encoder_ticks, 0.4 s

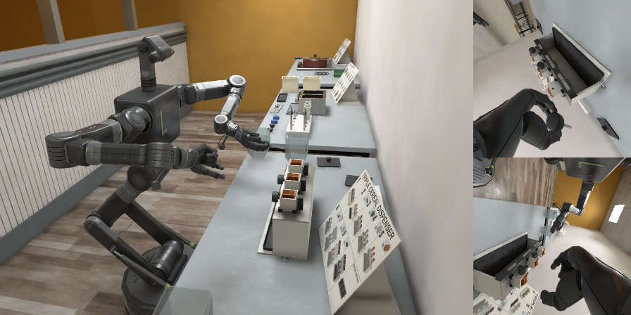R joints 47 99 -42 99 159 -59 -146, 438 -400 342, 82 28 -51, -32 95 2, 29, tips 15 17 124, 15 78 126, 6 44 74, -10 40 65, -22 39 59. L joints 97 43 -119 135 -8 -73 24, 480 121 230, 89 35 -29, -34 94 6, 28, tips 14 -25 124, 23 -68 125, 6 -68 125, -10 -43 56, -22 -42 51. Torso joints 259. Base. Camera 758 -1370 831, -24 88 -40, 97 25 -4
2579,3170,1565,3179,3860,1375,391,29,15,17,124,15,78,126,6,44,74,-10,40,65,-22,39,59,3146,2541,691,3589,1952,1213,2326,28,14,-25,124,23,-68,125,6,-68,125,-10,-43,56,-22,-42,51,259,0,0,2048

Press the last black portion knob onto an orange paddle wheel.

2578,3170,1564,3180,3860,1375,390,29,15,16,124,15,78,126,6,43,74,-10,40,66,-21,39,59,3130,2421,630,3554,1872,1208,2228,13,17,-52,115,22,-56,121,5,-54,119,-10,-43,56,-21,-41,51,260,0,0,2048
